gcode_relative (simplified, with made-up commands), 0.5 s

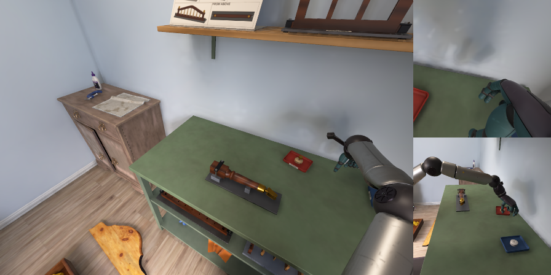R 809 -117 88, 1 3 -100, 85 -52 -1, 60, tips 15 9 124, 24 84 125, 6 84 125, -10 41 65, -21 39 59. Base. Camera 19 195 705, 68 38 -63, 49 -87 0

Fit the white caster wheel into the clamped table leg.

G91 G1 X-21.2 Y-111.7 Z-10.7 A-1.0 B0.4 C-11.6 S59.6
M100 (ring) 0.0 -1.0 0.8
